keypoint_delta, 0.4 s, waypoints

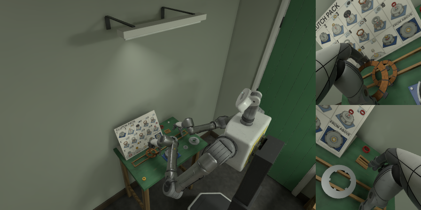R 176 1282 1252, 1 100 2, -57 -2 82, 104, tips 9 -10 133, 25 112 135, 6 112 135, -11 113 131. L -33 1256 1030, -6 100 -1, 73 4 -68, 98, tips 9 5 134, 26 -109 136, 7 -110 135, -11 -47 60. Camera 1377, -1 61 80, 100 1 0

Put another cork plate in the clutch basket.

R500500500497500503502500496t500500500i500500500m500499500r500499500 L602501521491499508514501489t500492501i499502500m500506500r500500500
